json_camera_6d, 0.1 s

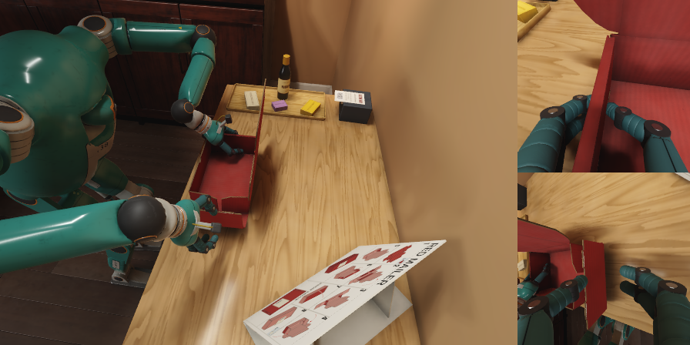R -110 120 682, 31 21 93, -10 98 -18, 42, tips 0 -30 145, 12 29 146, -12 29 147. L -64 -81 1023, 69 44 57, 3 78 -63, 4, tips 0 10 143, 12 -10 146, -12 -12 145. Base. Camera 1499, 3 -68 -73
{"right": {"position": [-0.110, 0.120, 0.682], "rotation": [0.946, 0.037, -0.322, -0.101, 0.978, -0.184], "gripper": 0.042, "thumb": [0.000, -0.030, 0.145], "index": [0.012, 0.029, 0.146], "middle": [-0.012, 0.029, 0.147]}, "left": {"position": [-0.064, -0.081, 1.023], "rotation": [0.720, -0.453, -0.525, 0.031, 0.777, -0.628], "gripper": 0.004, "thumb": [0.000, 0.010, 0.143], "index": [0.012, -0.010, 0.146], "middle": [-0.012, -0.012, 0.145]}, "base": [0.000, 0.000, 0.000]}

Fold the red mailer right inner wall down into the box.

{"right": {"position": [-0.111, 0.145, 0.713], "rotation": [0.946, 0.055, -0.320, -0.103, 0.986, -0.133], "gripper": 0.042, "thumb": [0.000, -0.030, 0.145], "index": [0.012, 0.029, 0.146], "middle": [-0.012, 0.029, 0.147]}, "left": {"position": [-0.063, -0.078, 1.030], "rotation": [0.724, -0.452, -0.521, 0.042, 0.783, -0.621], "gripper": 0.000, "thumb": [0.000, -0.007, 0.134], "index": [0.012, 0.003, 0.140], "middle": [-0.012, 0.002, 0.139]}, "base": [0.000, 0.000, 0.000]}
